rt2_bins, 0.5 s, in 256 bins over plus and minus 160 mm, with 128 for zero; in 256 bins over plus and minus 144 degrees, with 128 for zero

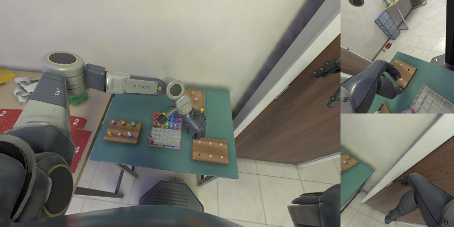R 452 -421 1210, 0 0 -100, 100 0 0, 96, tips 15 -12 123, 21 106 124, 4 106 125, -13 107 122, -28 104 102. L 362 -54 970, -1 1 -100, 45 89 0, 20, tips 15 -30 125, 23 -64 125, 6 -64 125, -10 -41 66, -21 -39 60. Base. Head 7 59. Camera 101 6 1557, 51 6 -86, 12 -99 0

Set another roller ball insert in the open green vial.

0 128 128 128 128 128 128 0 128 128 128 128 128 128 128 128 128 128 128 128 128 128 128 130 91 87 128 128 123 204 128 128 128 128 128 128 128 128 128 128 128 128 128 128 128 128 128 128 128 128
